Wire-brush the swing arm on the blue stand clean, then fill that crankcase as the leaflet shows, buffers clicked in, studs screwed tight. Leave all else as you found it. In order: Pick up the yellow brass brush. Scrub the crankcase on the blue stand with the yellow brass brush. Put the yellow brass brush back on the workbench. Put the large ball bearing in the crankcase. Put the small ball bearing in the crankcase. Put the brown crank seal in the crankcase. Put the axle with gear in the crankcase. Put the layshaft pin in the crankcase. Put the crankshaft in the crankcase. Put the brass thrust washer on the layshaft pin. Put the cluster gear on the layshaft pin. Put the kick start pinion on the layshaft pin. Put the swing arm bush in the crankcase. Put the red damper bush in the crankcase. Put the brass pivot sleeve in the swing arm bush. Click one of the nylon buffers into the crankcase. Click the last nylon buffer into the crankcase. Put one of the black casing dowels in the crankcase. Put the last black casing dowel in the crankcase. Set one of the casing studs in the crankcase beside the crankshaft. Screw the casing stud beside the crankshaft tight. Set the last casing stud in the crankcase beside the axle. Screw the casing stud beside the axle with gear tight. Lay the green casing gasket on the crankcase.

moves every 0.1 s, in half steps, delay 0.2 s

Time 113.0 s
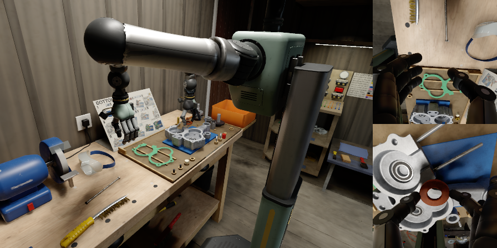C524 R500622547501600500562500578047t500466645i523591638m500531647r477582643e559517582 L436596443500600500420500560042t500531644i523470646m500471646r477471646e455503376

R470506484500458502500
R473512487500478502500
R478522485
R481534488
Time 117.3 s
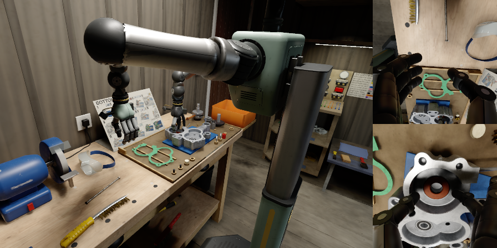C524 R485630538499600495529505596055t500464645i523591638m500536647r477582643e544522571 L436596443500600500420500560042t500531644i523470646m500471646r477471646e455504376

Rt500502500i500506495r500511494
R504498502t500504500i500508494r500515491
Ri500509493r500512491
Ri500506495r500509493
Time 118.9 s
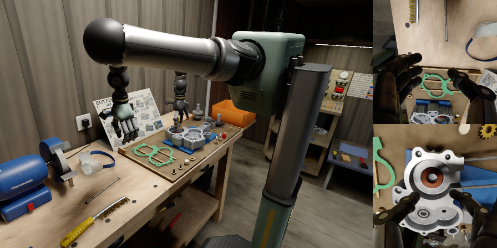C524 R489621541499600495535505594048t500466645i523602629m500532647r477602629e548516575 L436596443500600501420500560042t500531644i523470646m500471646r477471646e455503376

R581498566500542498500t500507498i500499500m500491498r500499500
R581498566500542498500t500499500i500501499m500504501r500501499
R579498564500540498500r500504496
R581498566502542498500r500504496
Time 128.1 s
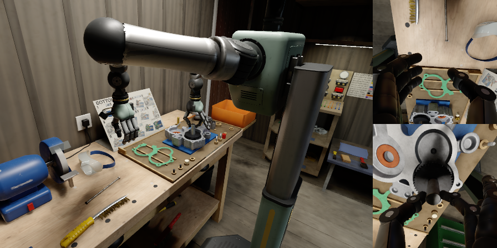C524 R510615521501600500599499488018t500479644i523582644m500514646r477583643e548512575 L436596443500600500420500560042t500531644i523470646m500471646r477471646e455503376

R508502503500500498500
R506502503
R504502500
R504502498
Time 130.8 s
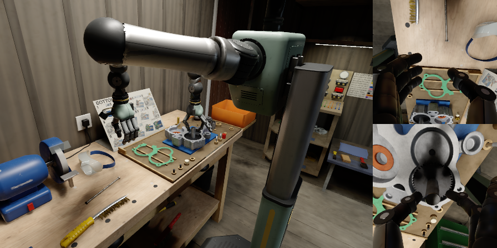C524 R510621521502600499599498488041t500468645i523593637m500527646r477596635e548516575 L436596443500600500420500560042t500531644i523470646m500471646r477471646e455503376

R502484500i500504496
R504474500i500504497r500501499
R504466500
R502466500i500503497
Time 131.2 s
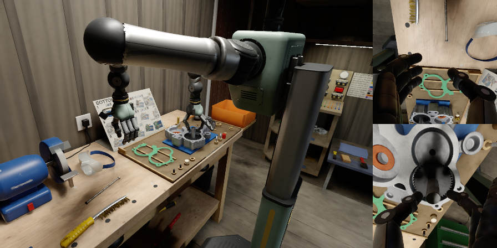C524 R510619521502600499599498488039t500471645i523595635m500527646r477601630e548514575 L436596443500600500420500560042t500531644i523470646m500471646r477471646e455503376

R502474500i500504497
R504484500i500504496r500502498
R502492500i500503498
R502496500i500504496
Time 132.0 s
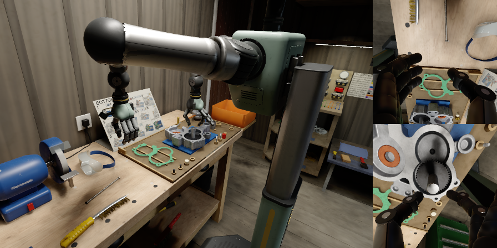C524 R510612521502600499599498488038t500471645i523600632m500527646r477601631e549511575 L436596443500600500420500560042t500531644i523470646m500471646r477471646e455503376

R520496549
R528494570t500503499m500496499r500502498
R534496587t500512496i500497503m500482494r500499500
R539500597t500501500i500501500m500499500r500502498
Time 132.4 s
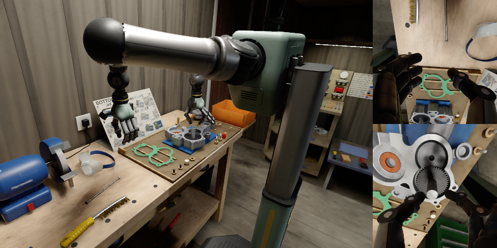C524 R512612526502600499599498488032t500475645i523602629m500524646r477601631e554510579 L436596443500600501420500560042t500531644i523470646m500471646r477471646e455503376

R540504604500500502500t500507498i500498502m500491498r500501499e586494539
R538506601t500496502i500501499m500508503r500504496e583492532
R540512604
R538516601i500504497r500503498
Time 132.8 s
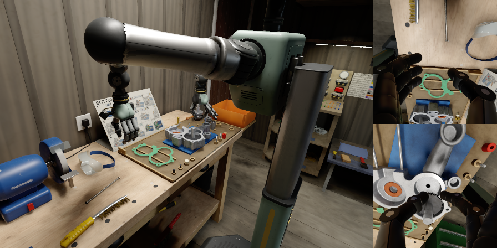C524 R519612547501600499599499488019t500480644i523602630m500516644r477598633e571509588 L436596444500600500420500560042t500531644i523470646m500471646r477471646e455504376

R538522601
R536526599i500502498r500504496
R535528593502500502500t500499500r500503497
R532528584
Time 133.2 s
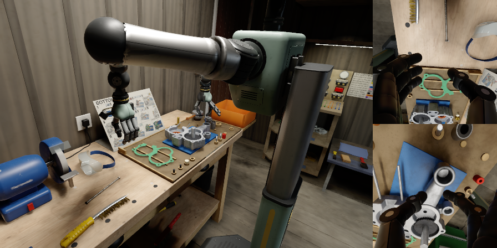C524 R528616573501600499599499488027t500477645i523602629m500522646r477600632e591511593 L436596443500600500420500560042t500531644i523470646m500471646r477471646e455503376

R526522566e524504503
R519516545
R509508525
R505502509
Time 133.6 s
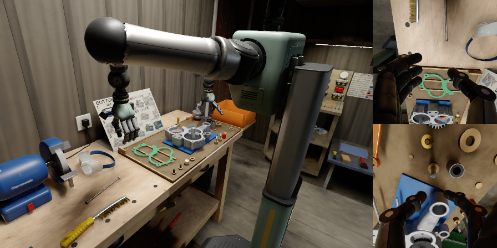C524 R534622588500600499599499489028t500477645i523602629m500522646r477602629e597512594 L436596444500600500420500560042t500531644i523470646m500471646r477471646e455503376

hold
hold
hold
hold
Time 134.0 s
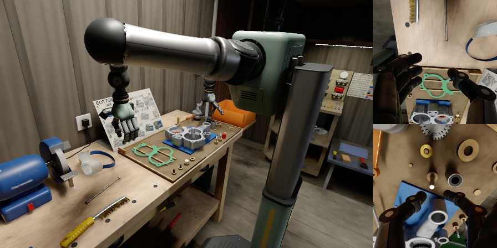C524 R535623592500600500599500489028t500477645i523602629m500522646r477602629e598512594 L436596444500600500420500560042t500531644i523470646m500471646r477471646e455504376

R500500498
R498500498
R500498498
hold
R502498498
R502500498
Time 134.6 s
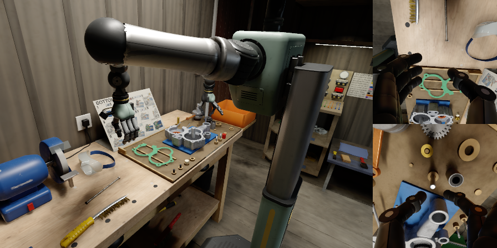C524 R534623592500600500599500488028t500477645i523602629m500522646r477602629e598512594 L436596444500600500420500560042t500531644i523470646m500471646r477471646e455504376

R502510502
R499522506
R500528504
R502526502
R502524500
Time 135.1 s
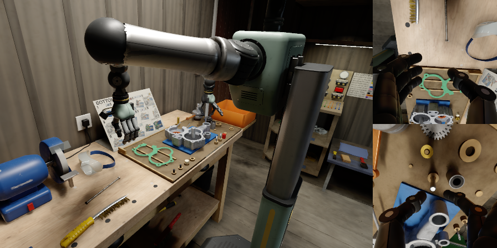C524 R534626592500600500599500488028t500477645i523602629m500522646r477602629e597514594 L436596444500600500420500560042t500531644i523470646m500471646r477471646e455504376

R502522498
R502512498
hold
hold
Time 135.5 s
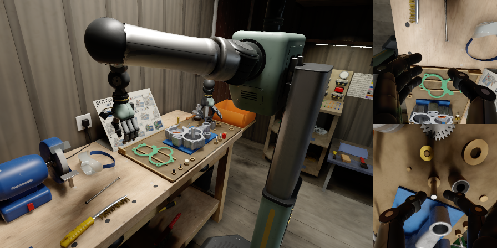C524 R534631593500600500599499488028t500477645i523602629m500522646r477602629e595517594 L436596444500600500420500560042t500531644i523470646m500471646r477471646e455504376

Rt500502500m500499500
Rt500505500m500496500
hold
Rt500505500m500496500
Rt500505500m500496500
Rt500505500m500496500
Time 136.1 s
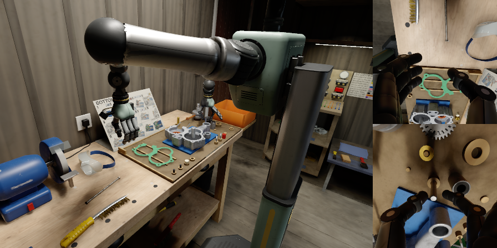C524 R534632592500600500599500488022t500480645i523602629m500519646r477602629e595517594 L436596444500600500420500560042t500531644i523470646m500471646r477471646e455504376

Rt500505500m500496500
Rt500505500m500496500
Rt500505500m500496500
Rt500501500m500496500
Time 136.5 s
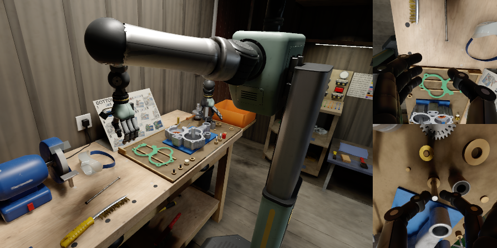C524 R534632592500600500599500488013t500485645i523602629m500515646r477602629e595517594 L436596444500600500420500560042t500531644i523470646m500471646r477471646e455504376

Rt500504498i500499501m500494497r500499501
Rt500508496i500494505m500487494r500495504
R502498498t500513494m500482491r500494505
R502486498i500494505r500494505
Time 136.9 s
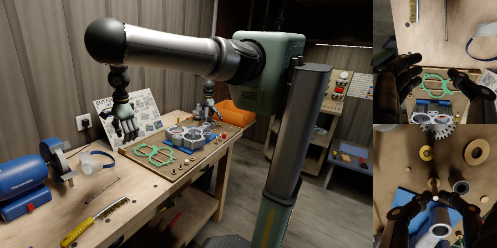C524 R534632592500600500599500488009t500487645i523602629m500513647r477602629e595517594 L436596444500600500420500560042t500531644i523470646m500471646r477471646e455504376

R502474498i500494505r500494505
R502468500i500494505r500493505
R502466498i500493505m500482492r500493505
R499454492r500493504
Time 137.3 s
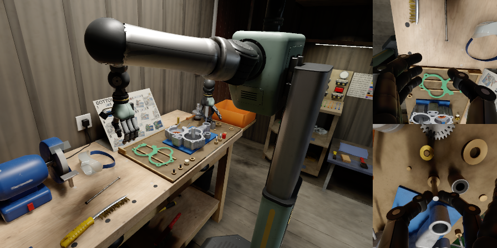C524 R534629592500600500599500488006t500488644i523596635m500512646r477596635e596516594 L436596444500600500420500560042t500531644i523470646m500471646r477471646e455504376

R494442479r500493504
R483438454i500497502r500493504e484470496
R475444426i500496502r500493504e470470496
R469450410r500493504e453476492
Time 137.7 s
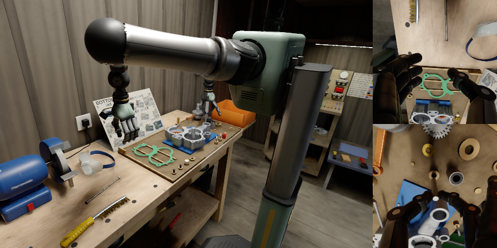C524 R533618590500600500599500488006t500488644i523589640m500512646r477586641e598510594 L436596444500600500420500560042t500531644i523470646m500471646r477471646e455504376

R463460403
R464474399i500497502
R464482401i500496502
R464496399
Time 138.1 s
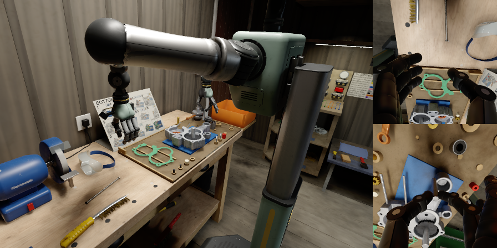C524 R527609572500600500599500488006t500488644i523585642m500512646r477580645e590506593 L436596443500600500420500560042t500531644i523470646m500471646r477471646e455504376

R465506403i500499500e415504474
R468510412i500498500e419506470
R473512422500500500500e427510469
R481520441i500497501
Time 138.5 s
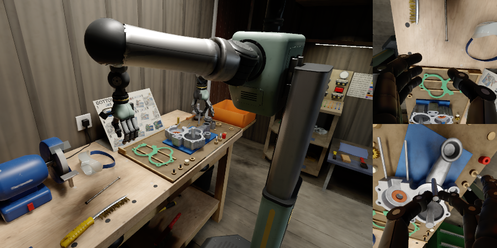C524 R518608551500600500599500488006t500488644i523581644m500512646r477579645e574506589 L436596444500600500420500560042t500531644i523470646m500471646r477471646e455504376

R487526460
R496530479
R503528494
R504516502
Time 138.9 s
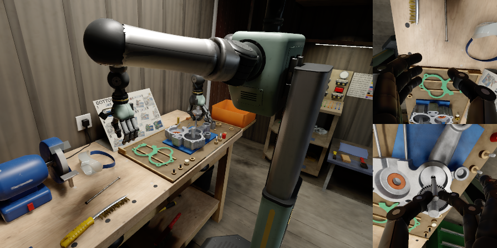C524 R513612537501600500599499488006t500488644i523579644m500512646r477579645e561509583 L436596443500600500420500560042t500531644i523470646m500471646r477471646e455504376

hold
hold
hold
R500500500498500498500
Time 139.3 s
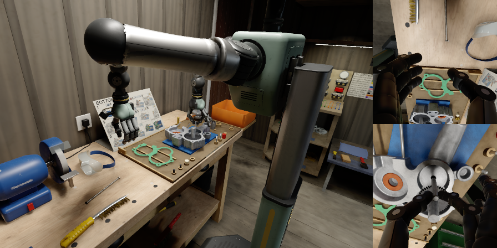C524 R513617536501600500599499488006t500488644i523578645m500512646r477579645e560512583 L436596444500600500420500560042t500531644i523470646m500471646r477471646e455504376

R500504500497500496500
R500506502497500494500
R500506502499500494500
R500506502
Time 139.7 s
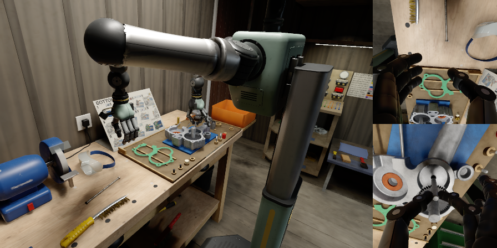C524 R512617536502600499599497488006t500488644i523578645m500512646r477579645e559513582 L436596443500600500420500560042t500531644i523470646m500471646r477471646e455504376

R502506500
R504506500
R504508500
R504508500498500500500
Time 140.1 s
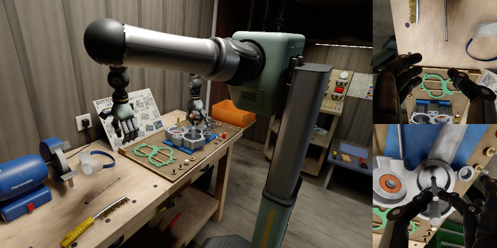C524 R512619536505600498599494488006t500488644i523578645m500512646r477579645e557514581 L436596443500600500420500560042t500531644i523470646m500471646r477471646e455504376

R504508500
R502508500
R502508500
R504510500
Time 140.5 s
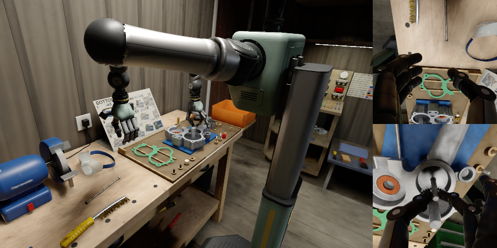C524 R512621537506600497599494488006t500488644i523578645m500512646r477579645e558515581 L436596443500600500420500560042t500531644i523470646m500471646r477471646e455504376

R504510500
R504508500
R504508500
R504508500
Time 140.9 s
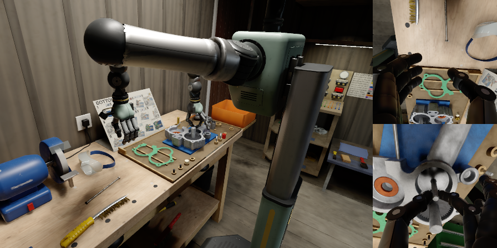C524 R512623537506600497599494488006t500488644i523578645m500512646r477579645e557516581 L436596443500600500420500560042t500531644i523470646m500471646r477471646e455504376

hold
hold
R502498500
hold
hold
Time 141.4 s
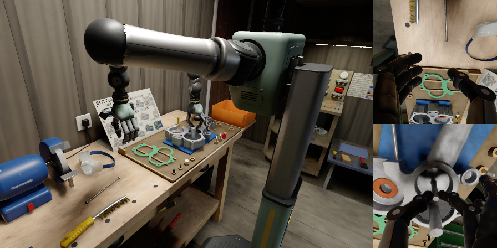C524 R512625537506600497599494488006t500488644i523578645m500512646r477579645e557517581 L436596443500600500420500560042t500531644i523470646m500471646r477471646e455504376

hold
R504500500t500510496m500485494
Rt500504499m500494498
Rt500499500m500500501
Rm500501500
Rt500499500
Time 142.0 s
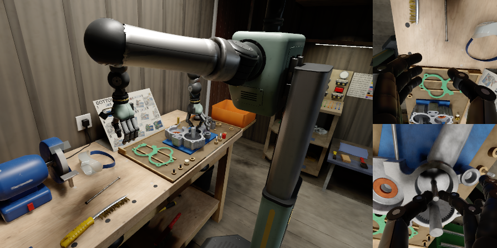C524 R512625537506600497599494488008t500488645i523578645m500513646r477579645e557517581 L436596443500600500420500560042t500531644i523470646m500471646r477471646e455504376

Rt500499500m500500499
Rt500498499m500502499
Rt500492500i500506497m500506500r500506497
Rt500491500i500513493m500507500r500513492
Rt500494501i500514492m500505501r500517489
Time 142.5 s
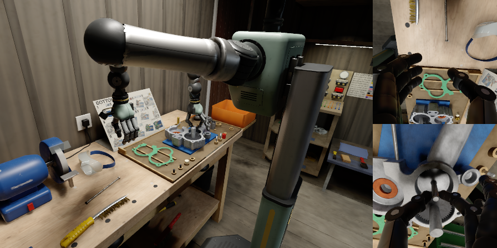C524 R512625537506600497599494488012t500486644i523578645m500515646r477579645e557517581 L436596443500600500420500560042t500531644i523470646m500471646r477471646e455504376

Ri500513492m500501500r500516489
R502484498t500499500i500511492r500511492
R502468498i500509493r500508494
R504462500i500507494r500505496
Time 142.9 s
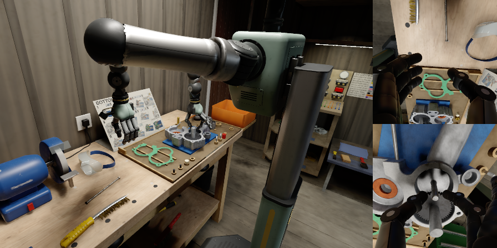C524 R512624537506600497599494488024t500479645i523595635m500520646r477597633e557517581 L436596443500600500420500560042t500531644i523470646m500471646r477471646e455504376

R504464500
R502476500i500503498
hold
R504498500
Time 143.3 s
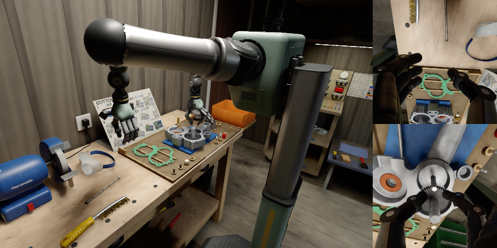C524 R512617537505600497599494488024t500478645i523601630m500520646r477602630e558513582 L436596443500600500420500560042t500531644i523470646m500471646r477471646e455504376

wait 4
R504500500
hold
hold
R504498500
Rt500495502i500497502m500506502r500498502
Rt500479506i500489508m500520505r500490508
Rt500462505i500480514m500540504r500480514
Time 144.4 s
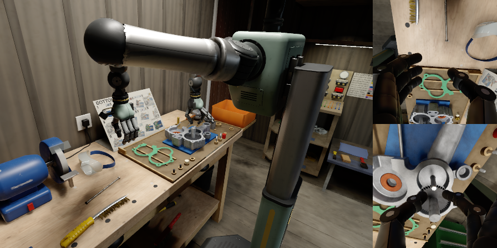C524 R512617537506600497599494488024t500478645i523603629m500520646r477602630e558513582 L436596443500600500420500560042t500531644i523470646m500471646r477471646e455504376

Rt500454499i500476514m500544499r500479513
Rt500461495i500481510r500480510
Rm500520495
Rt500487496
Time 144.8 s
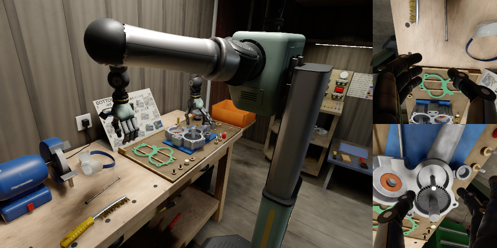C524 R512617537506600497599494488087t500449651i523586641m500554651r477586641e559513582 L436596443500600500420500560042t500531644i523470646m500471646r477471646e455504376

hold
Rt500499499i500498501m500500499r500498501
R505500513500502500500t500503500i500494501m500495500r500495501
R506502531500506500500t500507499i500491500m500492500r500491500
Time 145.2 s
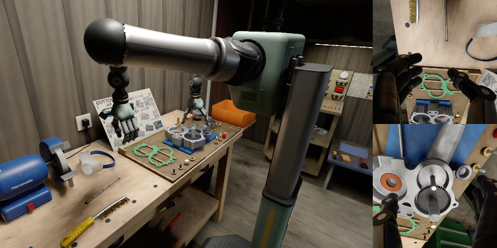C524 R512617537506600497599494488126t500425645i523575646m500573647r477574646e559513582 L436596443500600500420500560042t500531644i523470646m500471646r477471646e455504376

R510502554502508502500t500510500i500489500m500490500r500489500
R511504572502512502500t500510499i500491499m500495499r500491499
R513504588500514502500t500502500i500496500m500496500r500497500
R514506598500516502500t500500499i500498500m500498500r500498500
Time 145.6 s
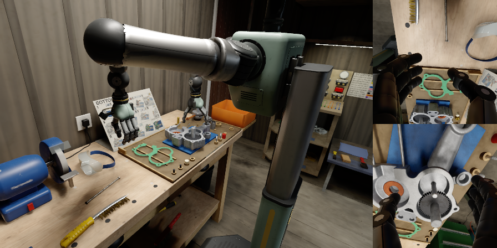C524 R513617543505600498599495485116t500432645i523565647m500565647r477565647e563513584 L436596443500600500420500560042t500531644i523470646m500471646r477471646e455504376

R514506602502518502500t500500499i500499500e544494517
R514506602502518502500t500503500
R512506602502516502500t500502500i500498500m500498500r500499500
R514508600502516500500t500509502i500495501m500494501r500495501
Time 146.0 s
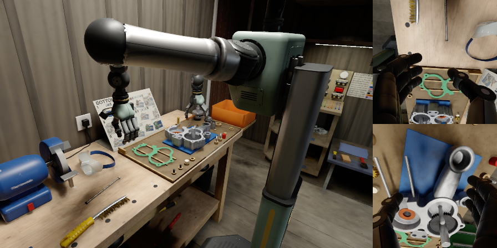C524 R515619567503600497596496471108t500435645i523560647m500561647r477561647e576512590 L436596444500600500420500560042t500531644i523470646m500471646r477471646e455503376

R514506604504516502500t500502500i500501500m500499500r500499500
R514506602502516502500i500501500m500501500
R514506602502518502500
R512504600502518502500
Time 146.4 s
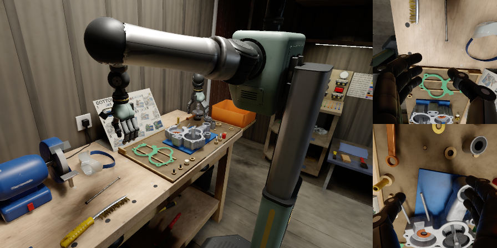C524 R518621589502600498592497460100t500440646i523558647m500558647r477558647e582513592 L436596443500600500420500560042t500531644i523470646m500471646r477471646e455503376

R514504602504516502500
R514504602504516502500
R511504590502516502500
R508504580502514502500
